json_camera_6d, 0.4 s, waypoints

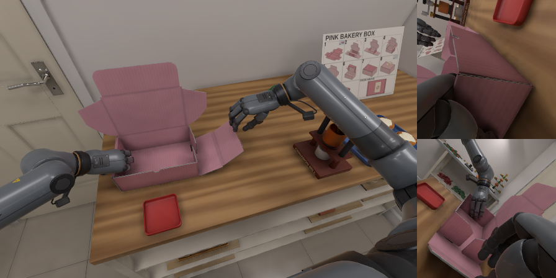R 104 -39 618, -36 58 73, -92 -11 -37, 21, tips 16 28 124, 25 66 125, 6 66 124, -14 66 122. L -282 88 640, -8 13 99, -98 17 -10, 4, tips 17 -33 124, 24 -53 124, 6 -53 125, -13 -53 121. Base. Head -17 47. Camera 1420, 0 -68 -73
{"right": {"position": [0.104, -0.039, 0.618], "rotation": [0.138, 0.804, -0.578, -0.923, -0.108, -0.370], "gripper": 0.021, "thumb": [0.016, 0.028, 0.124], "index": [0.025, 0.066, 0.125], "middle": [0.006, 0.066, 0.124], "ring": [-0.014, 0.066, 0.122]}, "left": {"position": [-0.282, 0.088, 0.640], "rotation": [0.179, 0.977, -0.118, -0.981, 0.168, -0.101], "gripper": 0.004, "thumb": [0.017, -0.033, 0.124], "index": [0.024, -0.053, 0.124], "middle": [0.006, -0.053, 0.125], "ring": [-0.013, -0.053, 0.121]}, "base": [0.000, 0.000, 0.000], "head": [-0.290, 0.824]}

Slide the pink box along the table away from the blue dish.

{"right": {"position": [0.098, 0.003, 0.658], "rotation": [0.144, 0.733, -0.665, -0.883, -0.207, -0.421], "gripper": 0.021, "thumb": [0.017, 0.028, 0.124], "index": [0.025, 0.066, 0.125], "middle": [0.006, 0.066, 0.124], "ring": [-0.014, 0.066, 0.122]}, "left": {"position": [-0.330, 0.096, 0.633], "rotation": [0.186, 0.976, -0.117, -0.979, 0.174, -0.107], "gripper": 0.000, "thumb": [0.020, -0.062, 0.112], "index": [0.023, -0.039, 0.118], "middle": [0.006, -0.045, 0.120], "ring": [-0.013, -0.048, 0.119]}, "base": [0.000, 0.000, 0.000], "head": [-0.289, 0.824]}
